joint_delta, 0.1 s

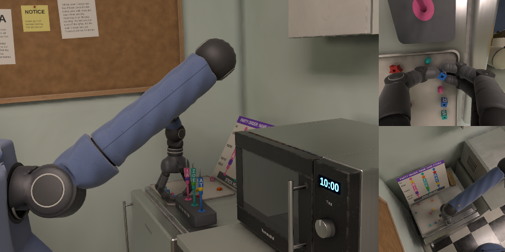R joints -21 129 9 118 -56 27 32, 602 -516 9, -2 6 -100, -25 97 6, 7, tips 0 -17 159, 15 9 159, -15 16 160. Torso joints 481. Base. Camera -1040 -617 597, 98 2 -18, 1 -100 -5

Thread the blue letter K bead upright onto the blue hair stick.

R505502500499497505499496t500502499i500499500m500497499 B500500500
